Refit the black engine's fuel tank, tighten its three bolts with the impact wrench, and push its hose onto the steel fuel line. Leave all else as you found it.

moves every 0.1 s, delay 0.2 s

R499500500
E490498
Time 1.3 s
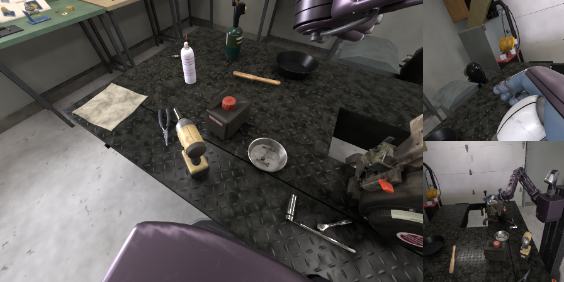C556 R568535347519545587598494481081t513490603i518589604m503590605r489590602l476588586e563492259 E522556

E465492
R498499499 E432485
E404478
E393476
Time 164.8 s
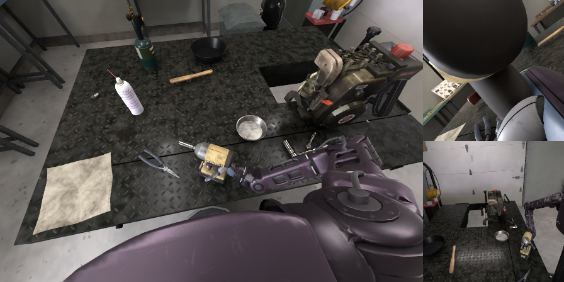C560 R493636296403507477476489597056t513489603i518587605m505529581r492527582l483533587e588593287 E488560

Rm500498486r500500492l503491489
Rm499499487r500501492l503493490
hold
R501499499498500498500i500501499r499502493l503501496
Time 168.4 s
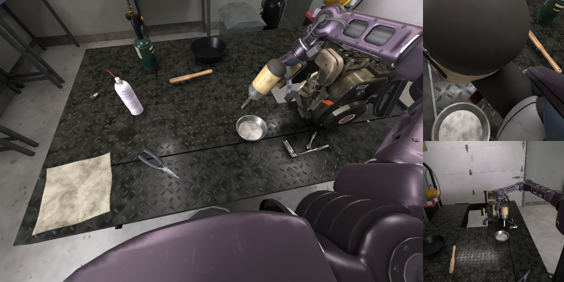C560 R554596353508594467419526553051t513490603i518584606m504523564r492522563l485526570e594541294 E488560

R503485521501497481500e467483521
R502488516500498485500e472490517
R501491509500498491500e482495510
R499493503501499496500e492498504
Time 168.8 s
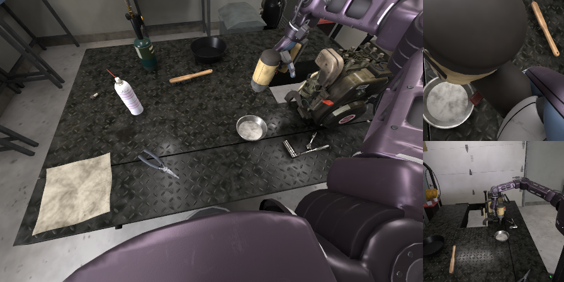C560 R557591363535588467427548550052t513490603i518586605m504523563r492522563l485527569e580533304 E488560

Re498499501
hold
hold
hold
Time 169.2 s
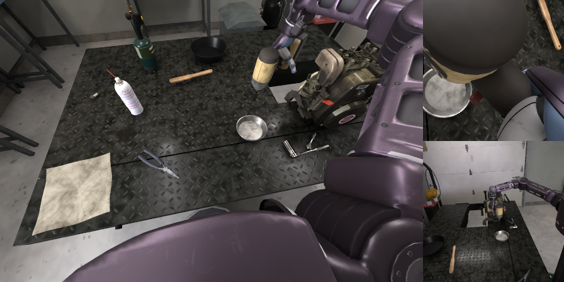C560 R558590364539586468429551549052t513490603i518586605m504523563r492522563l485527569e577532306 E488560

hold
R498495497502500501500
R498494496
hold
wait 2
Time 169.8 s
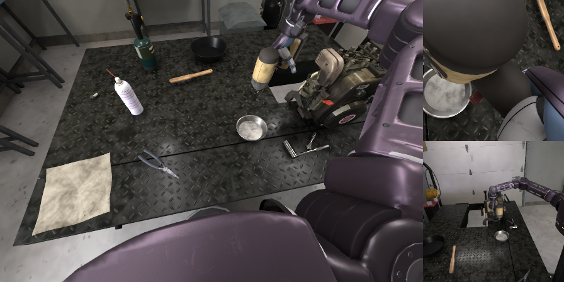C560 R557590364539586468429550549052t513490603i518586605m504523563r492522563l485527569e578532305 E488560

hold
R498492498e498495502
R498487498e498490501
R497480498e499485502
R497474498e500481502
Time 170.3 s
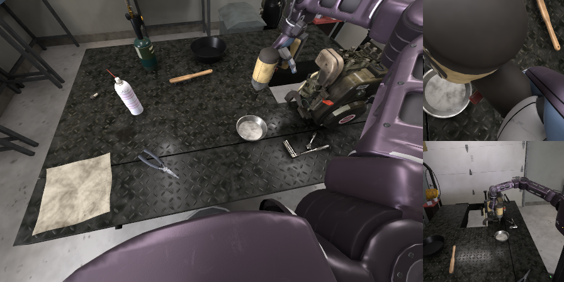C560 R558589364539586468429550549052t513490603i518586605m504523563r492522563l485527569e578531305 E488560

R498468498e499476501
R498469498e499477500
R498473498e499480501
R498478497e500483501
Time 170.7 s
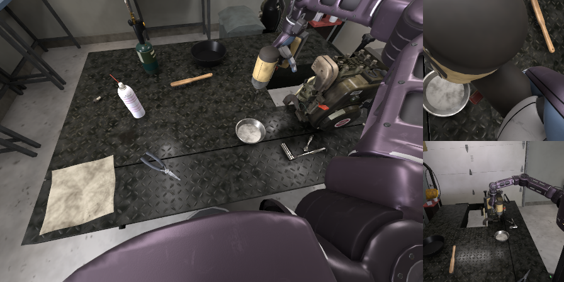C560 R557588364539586468429550549052t513490603i518586605m504523563r492522563l485527569e578532305 E488560

R498480498e500484501
R498478498e500483501
R498478498e500483501
R498476497e500482501
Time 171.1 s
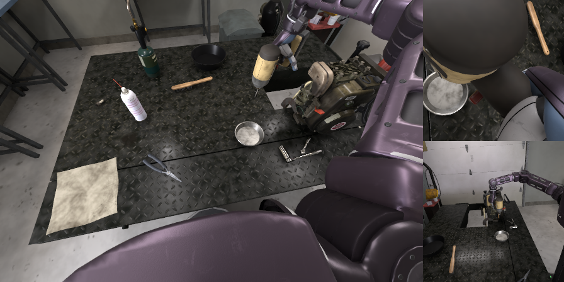C560 R557588364539586468429550549052t513490603i518586605m504523563r492522563l485527569e577531305 E488560

R498477497e500483501
R498480498e500484501
R498479498e500484502
R498477498e500482501
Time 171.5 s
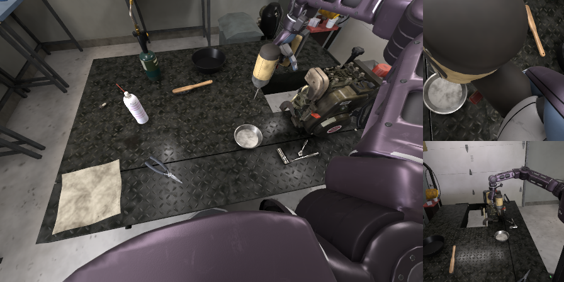C560 R557587364539586468429550549052t513490603i518586605m504523563r492522563l485527569e577530305 E488560

R498477498e500482501
R498478497e500482501
R498478497e500482502
R498476498e500481502
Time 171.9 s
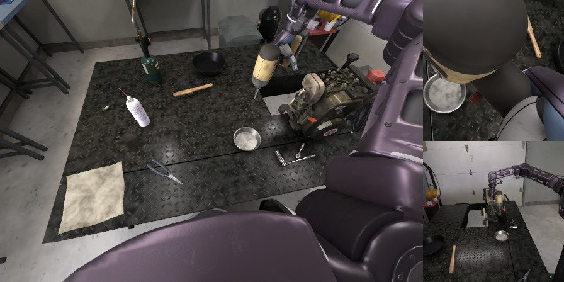C560 R557588364539586468429550549052t513490603i518586605m504523563r492522563l485527569e577531305 E488560

R498474498e500479502
R498473498e500478502
R498473497e500477501
R498477497e500480502
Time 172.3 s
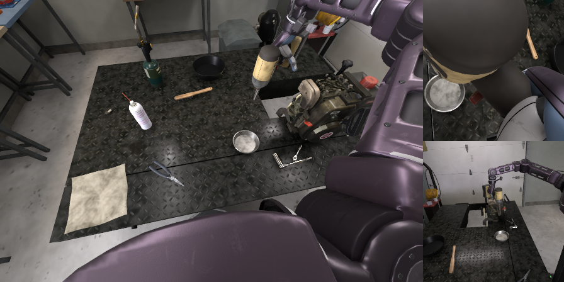C560 R557588364539586468429550549052t513490603i518586605m504523563r492522563l485527569e577531305 E488560

R497482497e500484501
Re500491501
R498493498
hold
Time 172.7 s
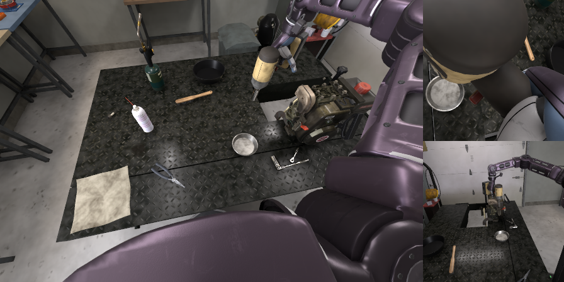C560 R557589364539586468429550549052t513490603i518586605m504523563r492522563l485527569e578531305 E488560

hold
hold
hold
B500499500
B499495501
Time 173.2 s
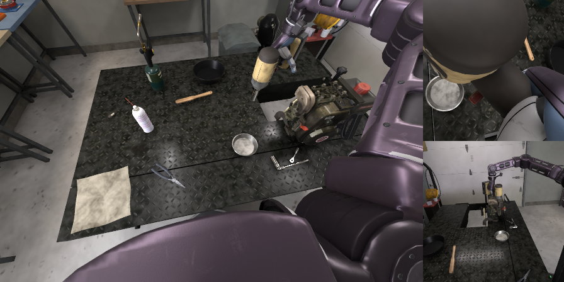C560 R557589364539586468429550549052t513490603i518586605m504523563r492522563l485527569e578531305 E488560

B499490503
B498485505
B497481506
B496476507
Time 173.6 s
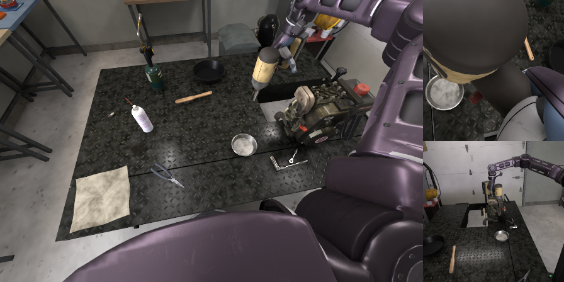C560 R558589364539586468429550549052t513490603i518586605m504523563r492522563l485527569e579531305 E488560

B496471508
B496466510
B495462512
B494459513
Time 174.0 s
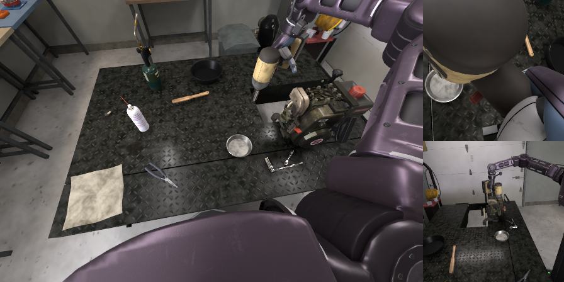C560 R558589364539586468429550549052t513490603i518586605m504523563r492522563l485527569e578531305 E488560

B494455513
B494451514
B494448515
B493446516
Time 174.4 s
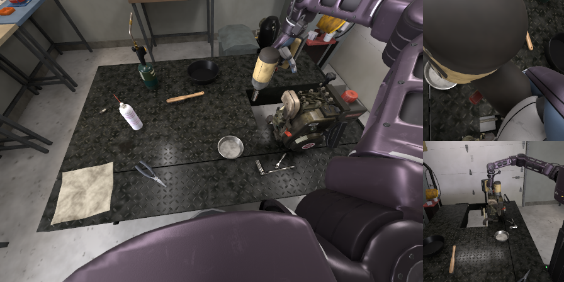C560 R558589364539586468429550549052t513490603i518586605m504523563r492522563l485527569e576531305 E488560

B493444517
B492442517
B492440518
B492438518
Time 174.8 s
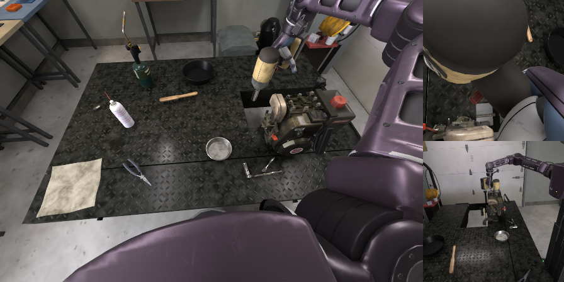C560 R558589364539586468429550549052t513490603i518586605m504523563r492522563l485527569e575531304 E488560

B492438518
B492437518
B492439519
B493439519
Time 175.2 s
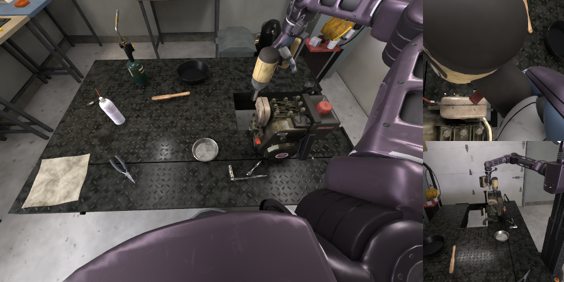C560 R557589364539586468429550549052t513490603i518586605m504523563r492522563l485527569e575531304 E488560

B493440518
B493441517
B492444517
B493446516
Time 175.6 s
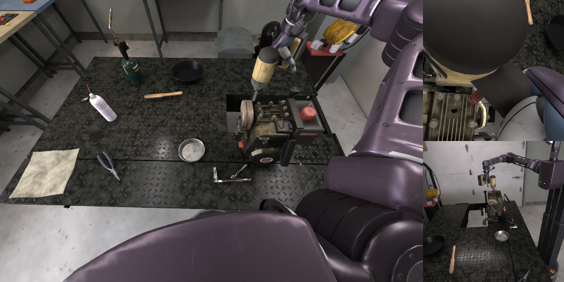C560 R557589364539586468429550549052t513490603i518586605m504523563r492522563l485527569e575531304 E488560

B493448515
B494451514
B494454514
B494458513
